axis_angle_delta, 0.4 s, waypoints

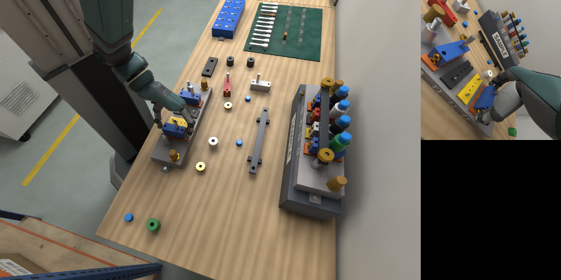R 374 30 63, 15 -26 -95, 89 45 2, 71, tips 15 4 124, 21 90 126, 4 90 125. Base. Camera 679 -115 524, -37 34 -86, 73 68 -5

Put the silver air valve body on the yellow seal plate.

position: 0.0 0.0 0.2; rotation: 0.61 -0.67 0.42 0.1; gripper: 8.0; thumb: 0.0 -0.5 0.0; index: 0.0 0.4 0.0; middle: 0.0 0.5 0.0
base: 0.0 0.0 0.0
